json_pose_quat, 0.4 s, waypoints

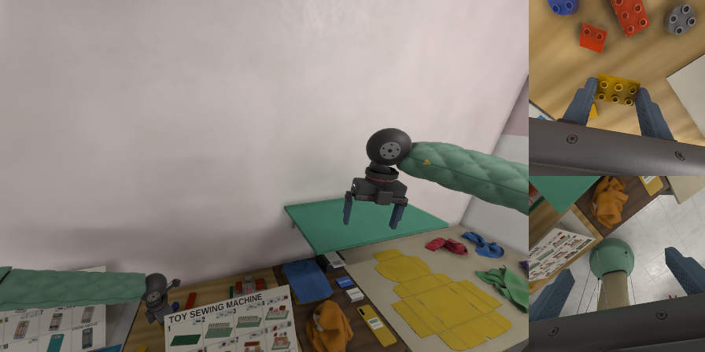R 609 -198 582, 0 0 -100, 0 -100 0, 110. L 524 483 74, 0 0 -100, -44 -90 0, 47. Base. Camera 152 18 874, 92 16 -35, 17 -99 0
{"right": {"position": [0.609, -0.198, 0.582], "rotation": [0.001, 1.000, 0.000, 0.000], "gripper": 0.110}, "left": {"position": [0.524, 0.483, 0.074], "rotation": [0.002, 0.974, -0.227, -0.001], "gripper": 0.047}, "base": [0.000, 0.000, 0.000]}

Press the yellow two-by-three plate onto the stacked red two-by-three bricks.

{"right": {"position": [0.611, -0.197, 0.581]}, "left": {"position": [0.595, 0.430, 0.083], "rotation": [-0.001, 0.992, -0.124, -0.001], "gripper": 0.033}}
